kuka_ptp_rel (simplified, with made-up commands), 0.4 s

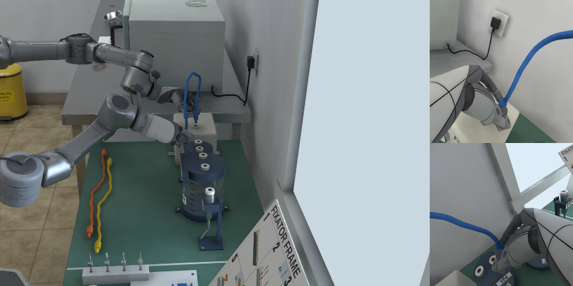R joints 70 21 -68 85 13 -64 144, 795 125 199, 44 71 -55, 83 -56 -4, 2, tips 18 39 122, 19 65 123, 7 49 67, -11 47 59. L joints 56 62 -47 93 -152 62 -47, 802 318 173, 71 -40 -58, -47 -88 4, 2, tips 18 -39 122, 19 -65 123, 7 -49 67, -11 -47 60. Torso joints 669. Base. Camera 990 -1242 919, -7 88 -48, 99 10 4

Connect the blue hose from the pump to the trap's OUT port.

R: GRIP(0.0)
L: PTP_REL {A1 0.10, A2 -0.52, A3 -0.71, A4 -0.60, A5 0.11, A6 0.56, A7 -0.92}
L: GRIP(0.0)
